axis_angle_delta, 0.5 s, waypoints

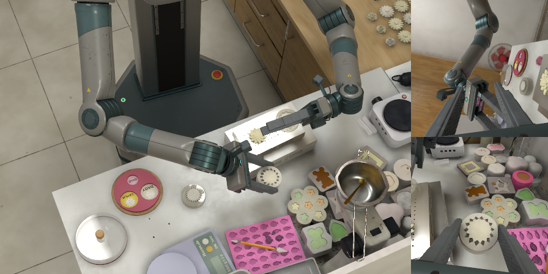R 678 76 859, 13 71 -69, 97 -22 -5, 67. L 576 99 957, 7 -100 1, -35 -3 -94, 57. Base. Camera 1384 -389 2545, -46 17 -87, 32 95 2

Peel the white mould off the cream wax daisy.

right position: -6.7 -9.1 8.4; rotation: 0.07 0.71 0.70 18.8; gripper: 6.3
left position: 0.5 -6.7 0.0; rotation: 0.92 0.32 0.25 0.3
base: 0.0 -0.1 0.0
